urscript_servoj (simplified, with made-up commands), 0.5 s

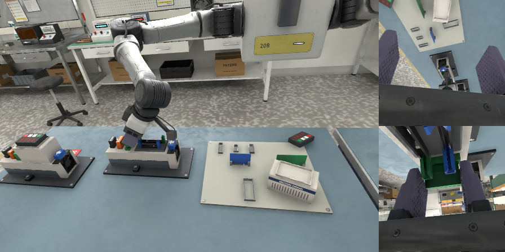R joints 97 63 -112 100 -117 95 -51, 508 -492 102, 0 -57 -82, 100 0 0, 41. L joints 114 16 -94 67 112 -97 117, 598 60 372, 3 -8 -100, 90 -43 6, 94. Torso joints 268. Base. Camera 959 -200 476, -79 -19 -58, -16 98 -11
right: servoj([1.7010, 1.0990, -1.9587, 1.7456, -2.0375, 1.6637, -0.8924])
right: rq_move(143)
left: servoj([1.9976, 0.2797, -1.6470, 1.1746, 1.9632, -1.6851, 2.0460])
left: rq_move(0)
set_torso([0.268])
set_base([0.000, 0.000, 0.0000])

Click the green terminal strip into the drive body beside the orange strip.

right: servoj([1.6569, 1.0869, -1.9692, 1.7389, -2.0615, 1.6269, -0.8665])
right: rq_move(170)
left: servoj([1.9986, 0.2830, -1.6474, 1.1773, 1.9632, -1.6868, 2.0454])
